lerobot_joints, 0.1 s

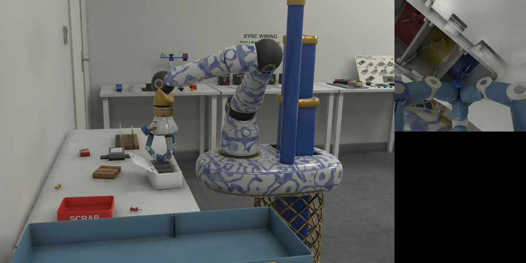R joints 88 -54 86 129 59 70 44, 367 129 54, 0 0 -100, 22 -97 0, 2, tips 0 -12 131, 8 4 131, -6 3 132. Torso joints 383. Base. Camera 594 1426 451, -25 -94 -22, -97 25 1
{"j1.pos": 88.0, "j2.pos": -53.7, "j3.pos": 86.3, "j4.pos": 128.9, "j5.pos": 58.6, "j6.pos": 70.4, "j7.pos": 44.5, "grip.pos": 2, "thumb_x.pos": 0.0, "thumb_y.pos": -12.1, "thumb_z.pos": 131.5, "index_x.pos": 7.7, "index_y.pos": 4.2, "index_z.pos": 131.3, "middle_x.pos": -5.8, "middle_y.pos": 3.1, "middle_z.pos": 131.8, "t1.pos": 383.0, "forward.pos": 0.0, "left.pos": 0.0, "turn_left.pos": 0.0}

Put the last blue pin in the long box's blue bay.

{"j1.pos": 88.3, "j2.pos": -53.7, "j3.pos": 86.5, "j4.pos": 128.8, "j5.pos": 58.6, "j6.pos": 70.4, "j7.pos": 44.4, "grip.pos": 0, "thumb_x.pos": 0.0, "thumb_y.pos": -10.0, "thumb_z.pos": 130.0, "index_x.pos": 5.2, "index_y.pos": 2.2, "index_z.pos": 129.8, "middle_x.pos": -2.3, "middle_y.pos": 1.2, "middle_z.pos": 128.8, "t1.pos": 383.0, "forward.pos": -0.1, "left.pos": 0.0, "turn_left.pos": 0.0}
